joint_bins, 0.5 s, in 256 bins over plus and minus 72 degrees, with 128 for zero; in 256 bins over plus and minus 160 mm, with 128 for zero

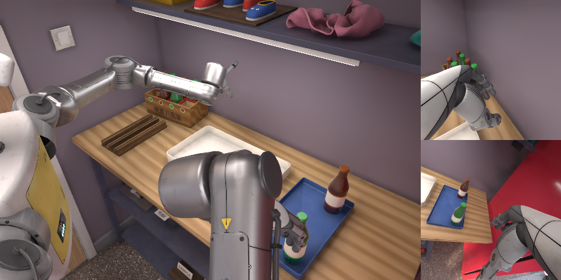R joints 55 77 -15 126 -101 100 -126, 482 -277 1216, 0 0 -100, 100 0 0, 104, tips 9 -10 133, 25 112 135, 7 113 135, -11 113 131. L joints 62 66 -65 93 36 -97 156, 751 515 1084, 57 16 -80, 24 -97 -1, 40, tips 14 -23 134, 26 -79 136, 6 -79 136, -11 -44 71. Torso joints 772. Base. Camera 302 -557 1694, 26 76 -60, 94 -34 -2

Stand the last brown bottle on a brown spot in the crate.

128 128 128 128 128 128 128 255 128 128 128 128 128 128 128 128 128 128 128 128 135 113 124 129 123 128 124 97 128 128 128 128 128 128 128 128 128 128 128 128 128 128 128 128
